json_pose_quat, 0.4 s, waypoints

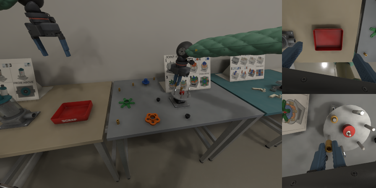R 750 -115 137, 0 0 -100, -69 -73 0, 15. L 555 523 343, 0 1 -100, 11 -99 -1, 110. Base. Camera 146 19 451, 80 15 -58, 19 -98 0
{"right": {"position": [0.750, -0.115, 0.137], "rotation": [0.000, -0.929, 0.370, -0.001], "gripper": 0.015}, "left": {"position": [0.555, 0.523, 0.343], "rotation": [0.003, -0.998, -0.055, -0.001], "gripper": 0.110}, "base": [0.000, 0.000, 0.000]}

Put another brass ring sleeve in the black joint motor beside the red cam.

{"right": {"position": [0.750, -0.115, 0.127], "gripper": 0.000}}
